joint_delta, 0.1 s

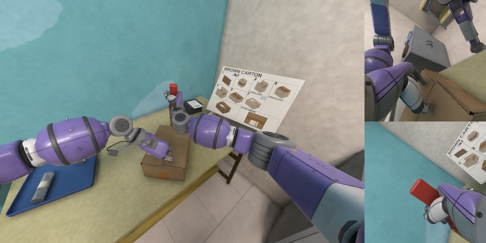R joints 79 24 -76 79 143 51 6, 711 -38 296, 77 64 7, 63 -77 12, 0, tips 14 55 113, 20 37 77, 5 34 75, -10 30 73. L joints 91 36 -89 94 112 -51 -91, 461 -2 117, 34 -27 -90, 59 80 -2, 31, tips 11 -15 124, 14 -79 125, 6 -44 70, -10 -41 62. Torso joints 499. Base. Camera 132 -16 547, 78 -15 -60, -19 -98 0

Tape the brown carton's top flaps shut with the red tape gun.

R519506509533573519446500t504523486i499495500m501499495r501499494 L496496495494496501499509t504506501i501495501m500500502r500501501 B500500500
